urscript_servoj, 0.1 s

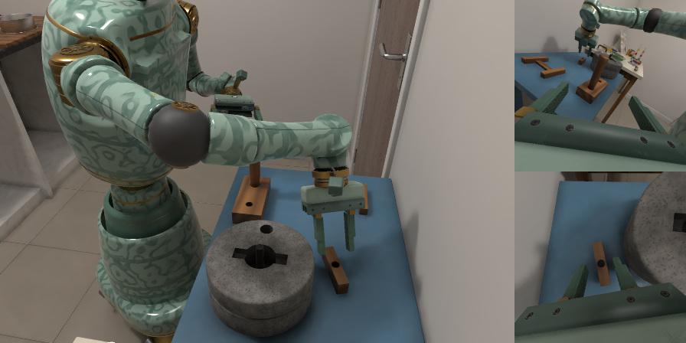R joints 104 38 -108 85 -147 104 88, 615 -325 72, 17 -45 -88, -94 -35 0, 46. L joints -2 36 -29 144 66 -37 167, 338 26 129, 41 -90 -15, -89 -43 17, 110. Torso joints 214. Camera 575 -841 599, -17 80 -57, 98 20 -2
servoj([1.8110, 0.6625, -1.8778, 1.4814, -2.5645, 1.8161, 1.5413]) # right
rq_move(148) # right
servoj([-0.0427, 0.6362, -0.5031, 2.5115, 1.1480, -0.6474, 2.9154]) # left
rq_move(0) # left
set_torso([0.214])

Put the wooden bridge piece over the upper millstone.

servoj([1.7614, 0.6572, -1.8691, 1.4440, -2.5724, 1.7694, 1.5549]) # right
